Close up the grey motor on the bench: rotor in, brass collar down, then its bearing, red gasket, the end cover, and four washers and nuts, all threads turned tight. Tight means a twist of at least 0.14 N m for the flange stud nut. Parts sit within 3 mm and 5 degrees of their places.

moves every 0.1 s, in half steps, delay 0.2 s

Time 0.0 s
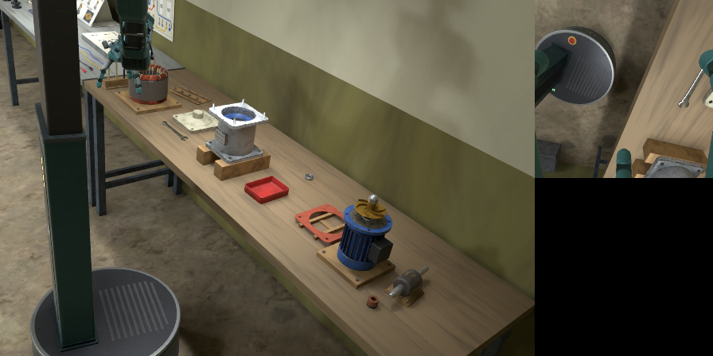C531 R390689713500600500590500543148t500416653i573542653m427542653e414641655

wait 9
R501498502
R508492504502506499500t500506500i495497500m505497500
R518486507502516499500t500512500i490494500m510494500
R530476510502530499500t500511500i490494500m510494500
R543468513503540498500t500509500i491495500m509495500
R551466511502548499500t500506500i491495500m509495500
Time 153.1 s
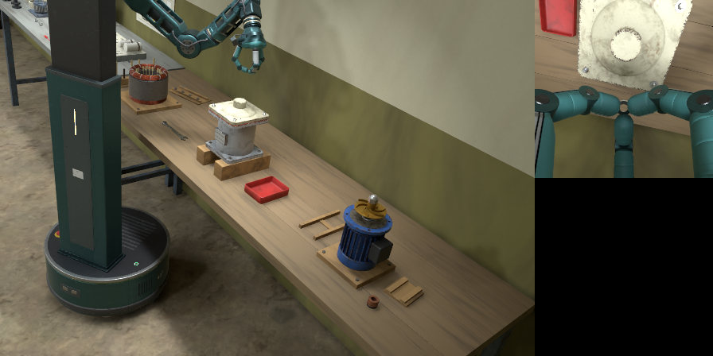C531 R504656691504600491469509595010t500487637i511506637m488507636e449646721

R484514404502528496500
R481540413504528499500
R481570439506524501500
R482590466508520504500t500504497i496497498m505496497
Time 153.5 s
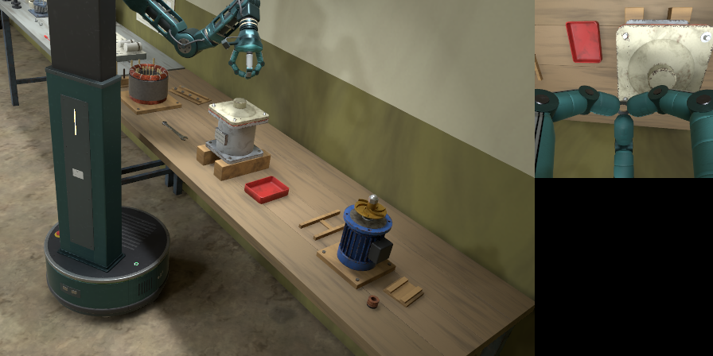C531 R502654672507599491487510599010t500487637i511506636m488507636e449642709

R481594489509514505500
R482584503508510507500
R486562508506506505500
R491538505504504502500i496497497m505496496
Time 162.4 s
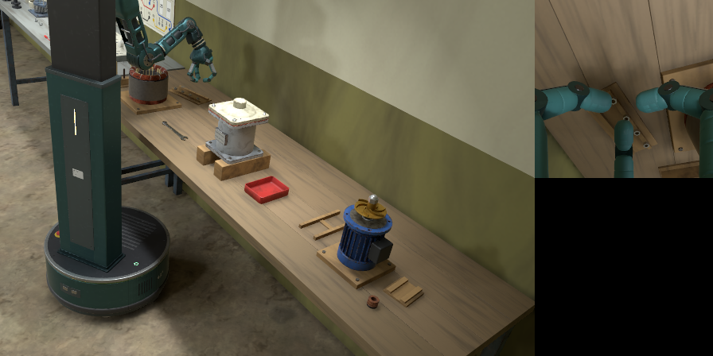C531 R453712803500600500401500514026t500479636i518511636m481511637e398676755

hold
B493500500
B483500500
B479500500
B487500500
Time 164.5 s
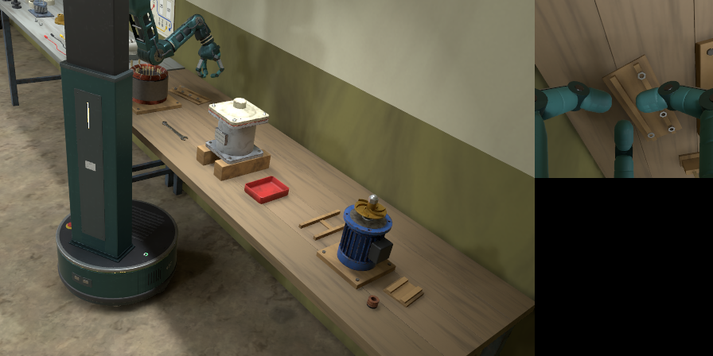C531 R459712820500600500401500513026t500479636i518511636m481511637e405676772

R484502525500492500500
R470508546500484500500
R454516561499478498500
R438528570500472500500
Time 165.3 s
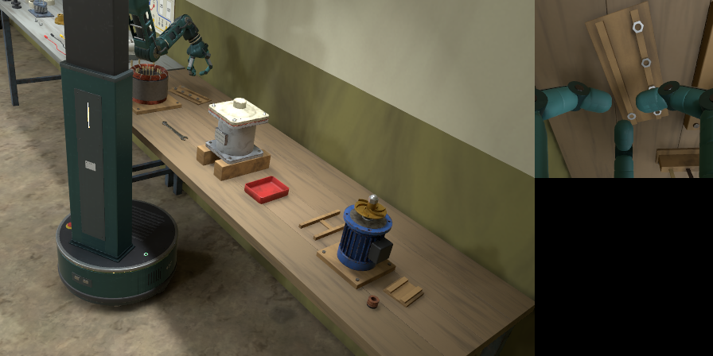C531 R443719838501600499401500487026t500479636i518511636m481511637e401675777

R448548550503474500500
R462538532501482502500
R477524520501490502500
R490512507
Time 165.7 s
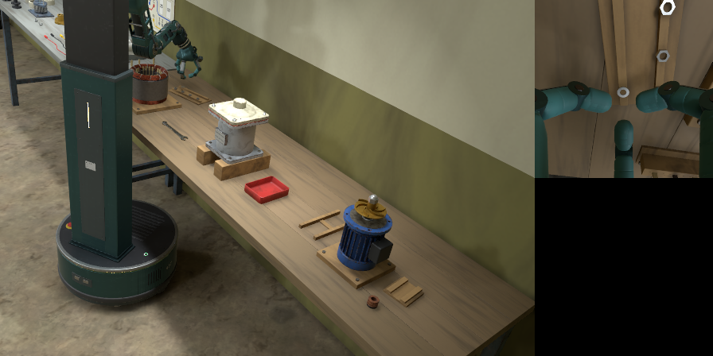C531 R431729851500600499406500465026t500479636i518511636m481511637e397674781

hold
hold
hold
R500510500
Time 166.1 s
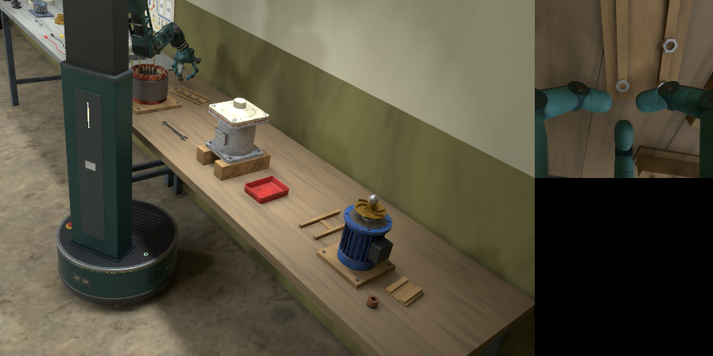C531 R429732853500600500407500463026t500479636i518511636m481511637e396674782

R500524500
R501536502502498499500
R501542502
R500536500
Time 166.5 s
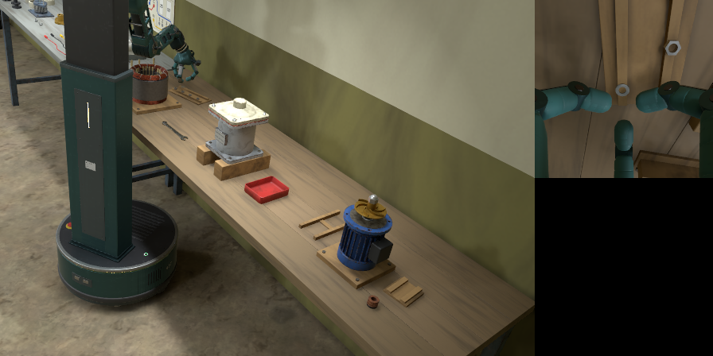C531 R429734853500600500407500463026t500479636i518511636m481511637e396674782

R500524500
R500512500
hold
hold
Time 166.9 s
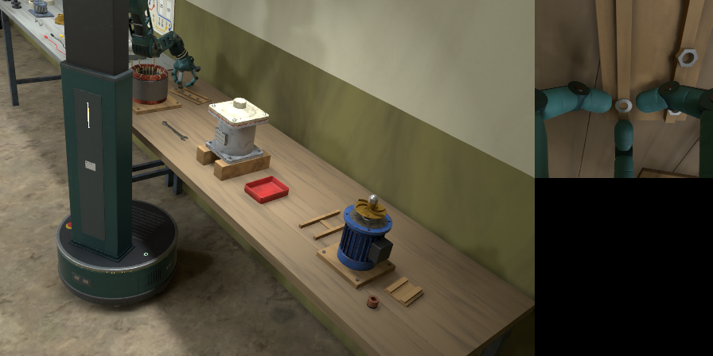C531 R429742853500600500408500462026t500479636i518511636m481511637e396673783

Rt500504500i498499500m503499500
Rt500506500i496497500m504497500
hold
Rt500504500i496497500m505497500
Rt500504500i496497500m505497500
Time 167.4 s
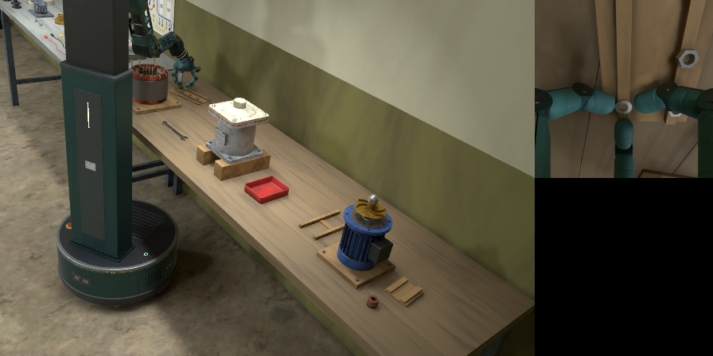C531 R429742853500600501408500462020t500483637i516509637m484509637e396673783

Rt500504500i496497500
Rt500504500i495497500m505497500
Rt500499500i499500500m501500500
Rt500501498i497498497m504498497
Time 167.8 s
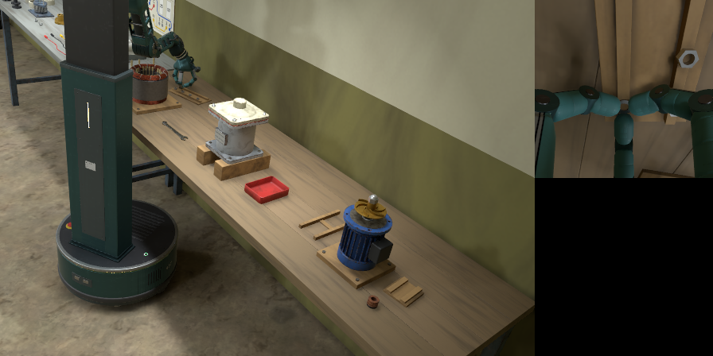C531 R429742853500600501408500462010t500487637i512507637m488507637e396673783

Rt500504496i494497494m506496494
Ri495497495
Rm505497496
hold
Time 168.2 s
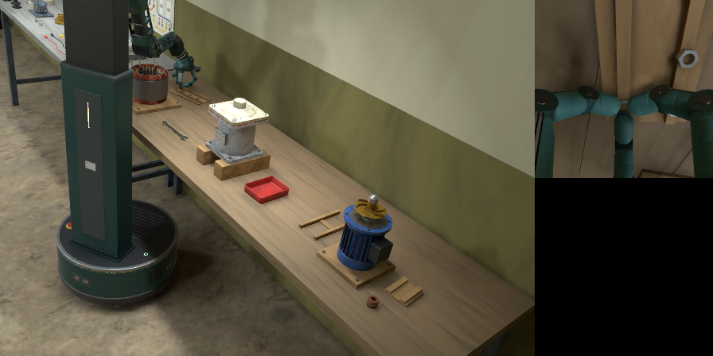C531 R429742853500600501408500462010t500487637i512507637m489506637e396673783

hold
R500494500
R500486500
R500476500
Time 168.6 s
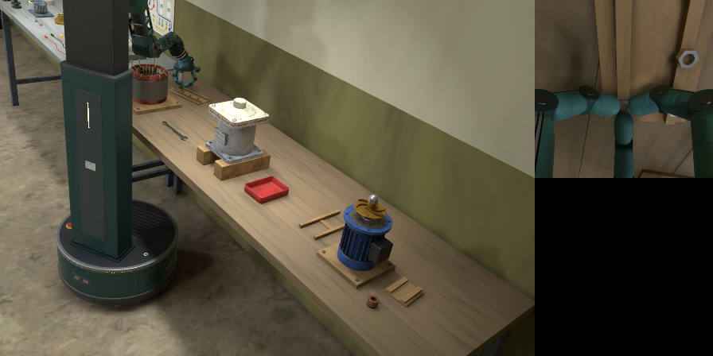C531 R429742853500600501408500462010t500487636i512507636m489506637e396673783

R500468500
R500468500
R500472500
R500484500
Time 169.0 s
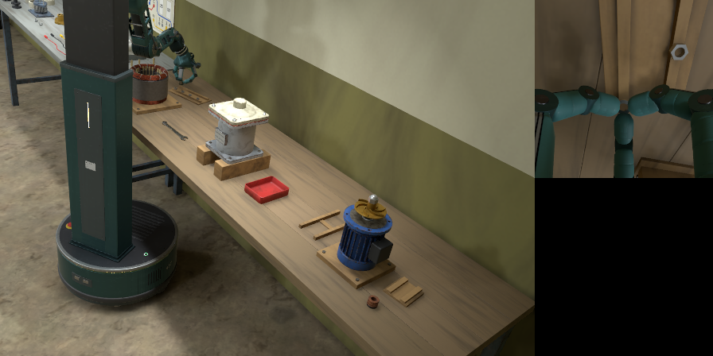C531 R429736853500600501408501462010t500487636i512507636m489506637e396674782

R500494500
hold
hold
R512492499500504500500
R526484495500508500500
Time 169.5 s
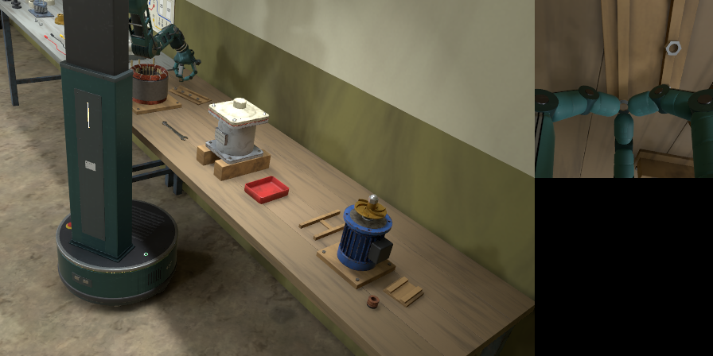C531 R429733853500600500408500462010t500487636i512507636m489506637e396674782

R548474483500516500500
R565464470499522498500
R577460456499526498500
R581462445497530500500
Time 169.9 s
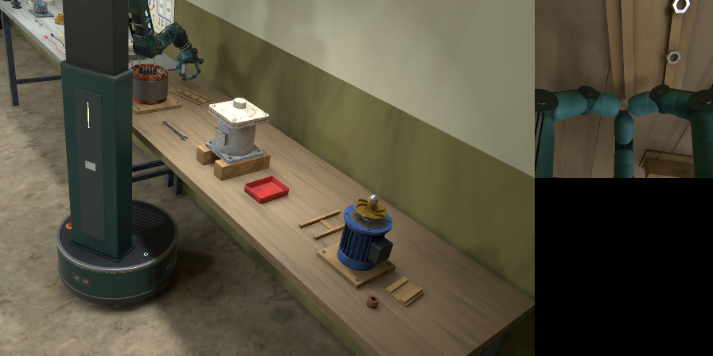C531 R434730851500600501405500468010t500487636i512507636m489506637e398673782

R581466435497532500500
R578468430499532498500
R572470427497534500500
R570470424497534500500
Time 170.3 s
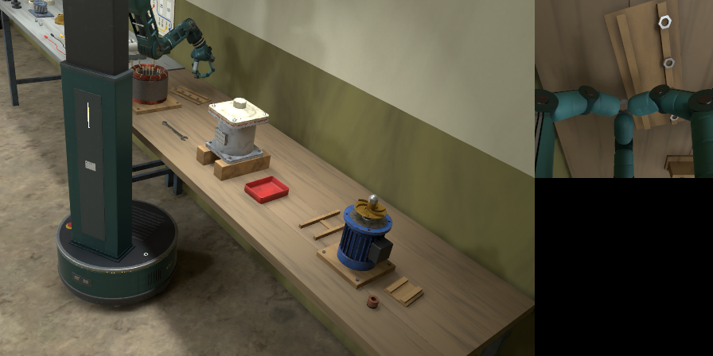C531 R452722840501600499401501489010t500487636i512507636m489506637e404673780

R567468420499534498500
R563470418497534500500
R559470416497534500500
R559470416500534500500i495496497m505496496
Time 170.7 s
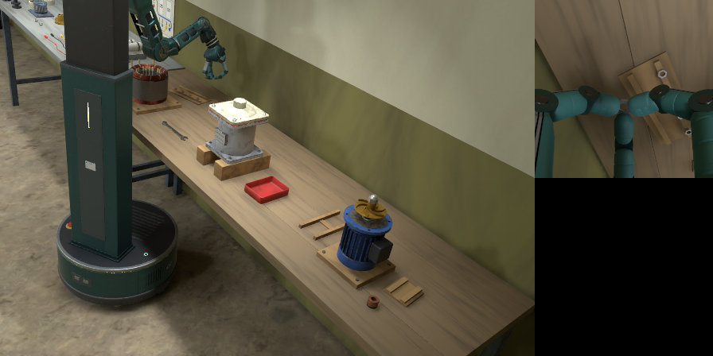C531 R467715823501600499401501515010t500487636i512507636m489506637e409673776

R558470415500534500500
R557468413498534501500
R556468412498534501500
R553466411500532500500
